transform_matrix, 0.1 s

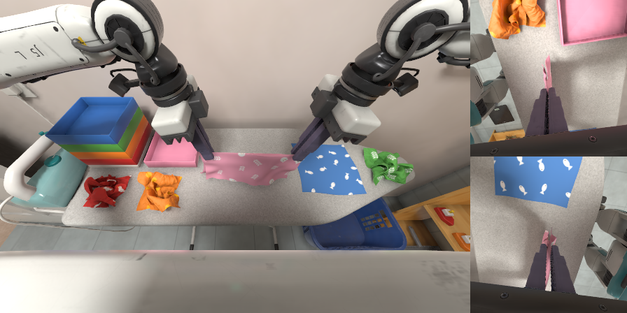R 372 -157 1030, -1 21 -98, -100 -1 0, 8. L 373 67 1029, 0 -21 -98, 100 0 0, 3. Base. Head 0 55. Camera 142 0 1345, 57 0 -82, 0 -100 0
right matrix: 0.004 -1.000 -0.005 0.372 -0.979 -0.005 0.206 -0.157 -0.206 0.004 -0.979 1.030; gripper: 0.008
left matrix: -0.001 1.000 0.000 0.373 0.978 0.001 -0.208 0.067 -0.208 0.000 -0.978 1.029; gripper: 0.003
base: 0.000 0.000 0.000
head: 0.001 0.959

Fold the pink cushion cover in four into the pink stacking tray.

right matrix: 0.004 -1.000 -0.006 0.383 -0.979 -0.006 0.205 -0.160 -0.205 0.005 -0.979 1.017; gripper: 0.004
left matrix: -0.001 1.000 0.000 0.383 0.978 0.001 -0.206 0.064 -0.206 0.000 -0.978 1.017; gripper: 0.000
head: -0.001 0.958
